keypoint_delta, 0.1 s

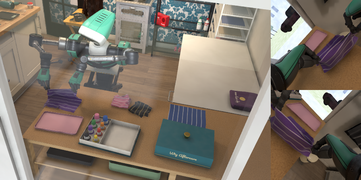R -537 1110 1488, 1 100 0, -1 0 -100, 0, tips 17 43 125, 25 49 125, 8 51 126, -10 43 56, -22 42 51. L -340 1078 1436, 0 100 3, 44 -3 90, 0, tips 13 -45 125, 25 -48 125, 4 -49 126, -10 -43 56, -22 -42 51. Base. Camera 1993, 4 59 81, 100 -7 0

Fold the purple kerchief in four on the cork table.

R498506486500498506500500506t500522491i496491496m497488494r500500500l500500500 L496509478503498511503500511t504478491i495509496m501512493r500500500l500500500 B500500500
